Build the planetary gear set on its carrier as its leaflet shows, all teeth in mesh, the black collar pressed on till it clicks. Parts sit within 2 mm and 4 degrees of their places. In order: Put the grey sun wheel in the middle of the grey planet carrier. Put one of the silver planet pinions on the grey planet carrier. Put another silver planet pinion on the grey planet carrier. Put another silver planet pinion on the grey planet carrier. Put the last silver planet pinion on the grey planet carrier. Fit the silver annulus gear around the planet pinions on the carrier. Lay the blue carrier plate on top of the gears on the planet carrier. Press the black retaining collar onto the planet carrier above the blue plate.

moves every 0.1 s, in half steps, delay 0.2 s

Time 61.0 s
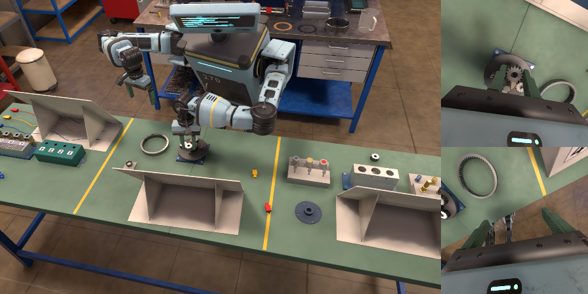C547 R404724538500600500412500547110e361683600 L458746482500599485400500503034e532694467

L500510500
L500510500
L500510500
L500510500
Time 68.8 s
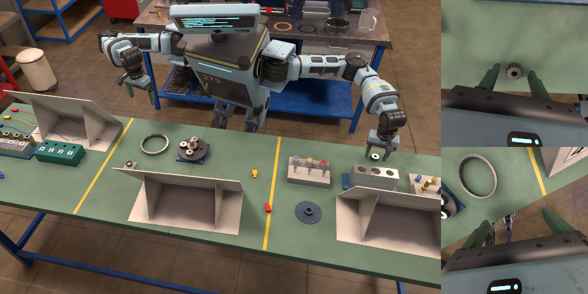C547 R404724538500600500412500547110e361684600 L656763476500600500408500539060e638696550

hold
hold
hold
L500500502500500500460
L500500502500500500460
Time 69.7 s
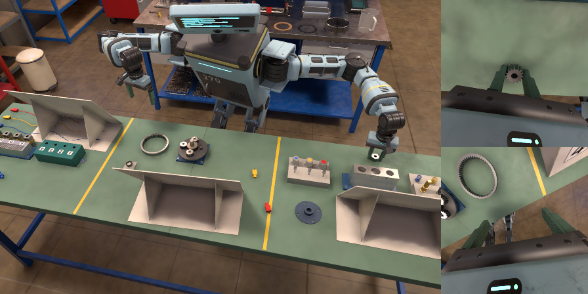C547 R404724538500600500412500547110e361684600 L656763476500600500408500539034e638696550

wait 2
L500478500
L498450500e501492506
L490422498500506500500e500488508
L478406498500514500500e501482506
L461404503502520500500e499480506
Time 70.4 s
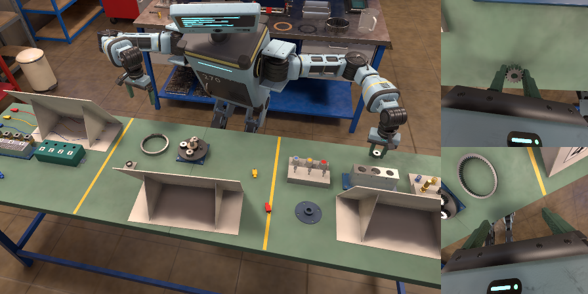C547 R404724538500600500412500547110e361683600 L655751476501600500409501542034e638694552

L442412503502522500500e499482508
L420442505500522502500e499492506
L401470506500520502500e500496510
L391492506500520500500e500502500
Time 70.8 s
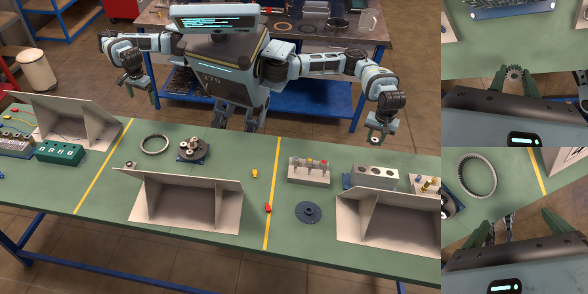C547 R404724538500600500412500547110e361683600 L643735477501600500416501555034e638691554

L387500507502520502500e501502496
L385502507502520502500e501504484
L387502507500518502500
L387502507500518502500
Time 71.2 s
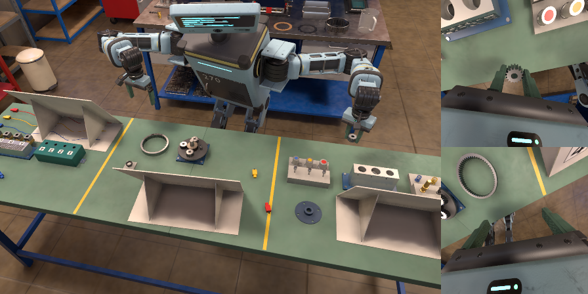C547 R404724538500600500412500547110e361683600 L616734479501600500427501568034e638691553

L385502507502520502500e501500453
L385502507502520502500e499504441
L387502507502518502500e496504432
L387500507500518502500
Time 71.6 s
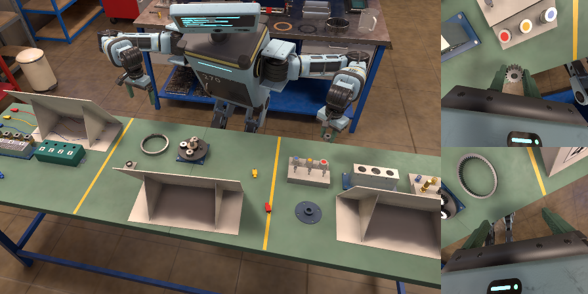C547 R404724538500600500412500547110e361683600 L592734481501600500437501578034e638691543

L385500507500520502500
L386500509502520502500
L386502509502518502500
L387502507500518502500
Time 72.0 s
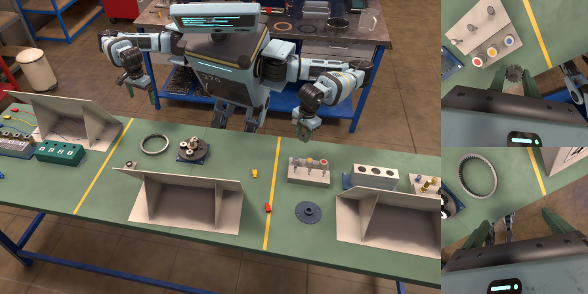C547 R404724538500600500412500547110e361683600 L570734483501600500448500585034e634690524

L389500508500520500500
L388500510502520500500
L388500510502518502500
L389502508500518502500e401498398
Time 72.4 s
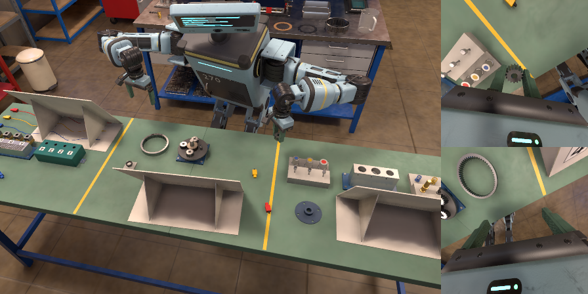C547 R404724538500600500412500547110e361683600 L546735484501600500461500592034e620691497

L389502508500520502500
L389500508500520500500
L389502508500518500500
L389500508500518502500
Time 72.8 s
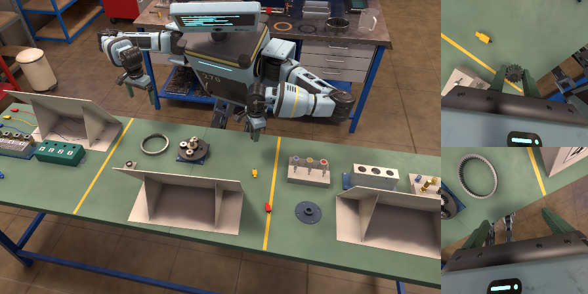C547 R404724538500600500412500547110e361683600 L521735486501600500474500597034e597692476

L390500510500518502500e382496458
L391500508500520502500e380492469
L389500508500520502500e384498478
L389500508500518502500e386498489
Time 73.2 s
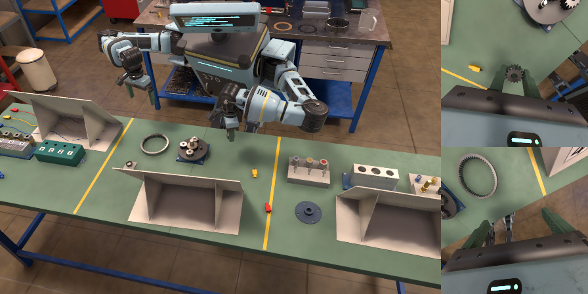C547 R404724538500600500412500547110e361683600 L497735488501600500488500599034e570692466

L393504506500518502500e392498498
L414524504500516502500
L438546505500512502500
L469548500
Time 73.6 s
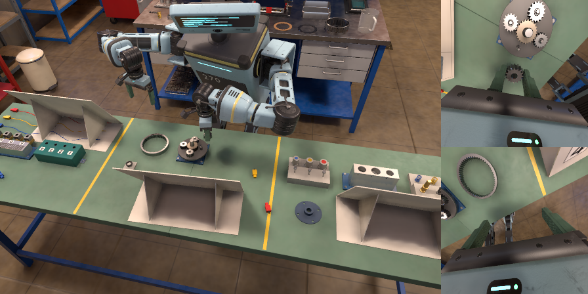C547 R404724538500600500412500547110e361683600 L474737489500600501502499600034e547692465

L492534499
L502518498
hold
hold
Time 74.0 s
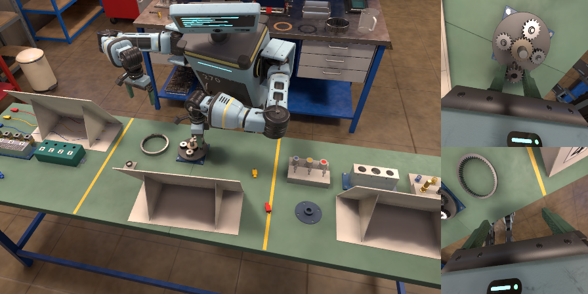C547 R404724538500600500412500547110e361683600 L470745490500600500504500600034e543697465

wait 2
L500502500
L498506502498500498500
L498510502
L498510500
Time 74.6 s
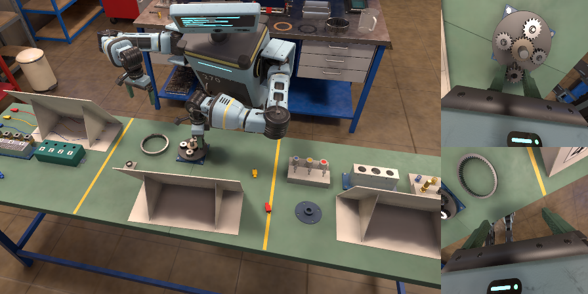C547 R404724538500600500412500547110e361683600 L470746490501600500504500600034e543697465

L500510500
L500512500
L500512500
L500510500
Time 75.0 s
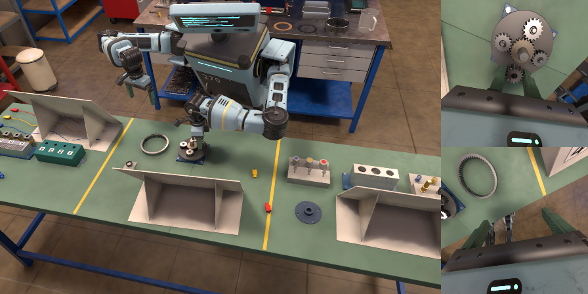C547 R404724538500600500412500547110e361683600 L470749490501600500504500600034e543698465

L500510500
L500512500
L500512500
L500510500
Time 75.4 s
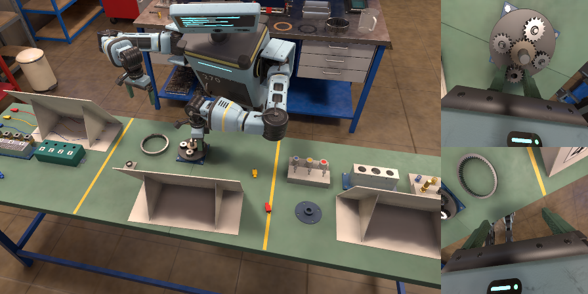C547 R404724538500600500412500547110e361683600 L470751490501600500504500600034e543700466

L500510500
L500512500
L500512500
L500510500
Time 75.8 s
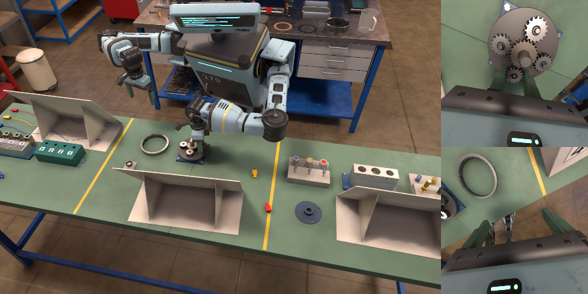C547 R404724538500600500412500547110e361683600 L470754490501600500504500600034e543701466

L500506500
L500504500
hold
hold
L500500500
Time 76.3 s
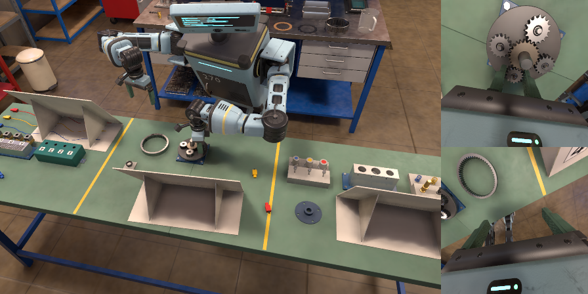C547 R404724538500600500412500547110e361683600 L470755490501600500504500600034e543702466

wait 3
L500500500500500500515
L500500500500500500510
hold
hold
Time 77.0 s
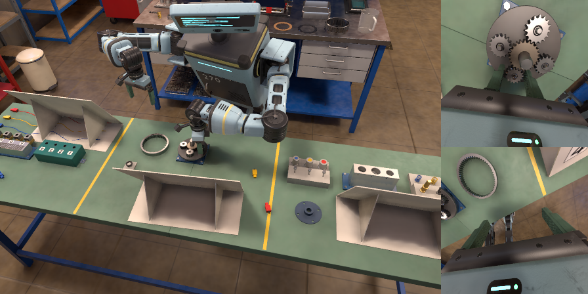C547 R404724538500600500412500547110e361683600 L470755490501600500504500600048e543702466

hold
hold
R510510481500500500460 L500480500
R520522461500500500460 L502456498
R527534440500500500460 L513430494
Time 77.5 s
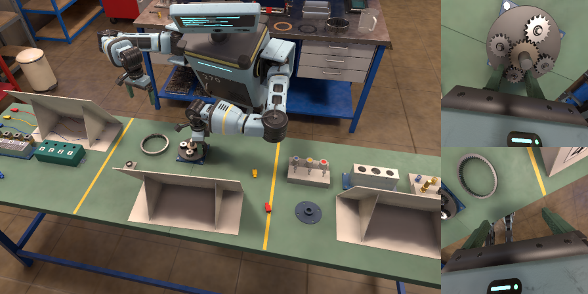C547 R404725537500600500412500547109e361683598 L470753490501600500504500600044e543701466

R532542427498500500474 L532416492
R535546421 L560426485
R537546420 L584446477
R537550420e531514420 L597462473e604478501
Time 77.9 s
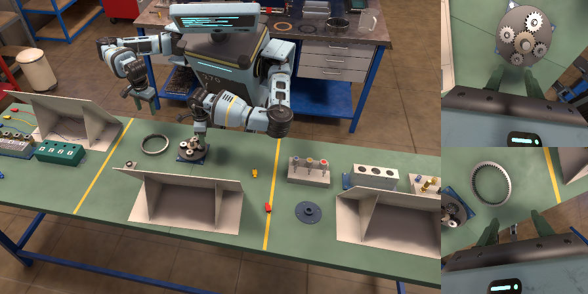C547 R412735520500600500412500547068e364687582 L480736487500600499504501600044e550694464

R535554423 L601470472502500500500
R523560443 L601474472
R512564468 L599474474
R505550487 L594474477
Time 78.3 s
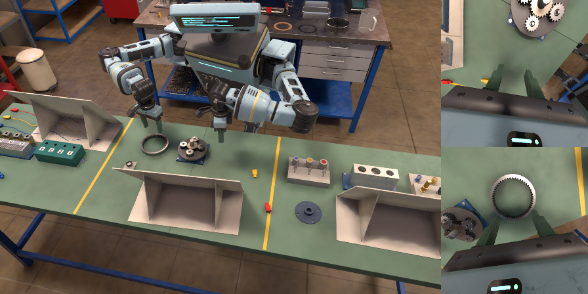C547 R418746506500600500412500547068e371691567 L499730482500600500504500600044e573690467

R500532498 L584478477
R500516500 L562484483
L539490489
L517496495
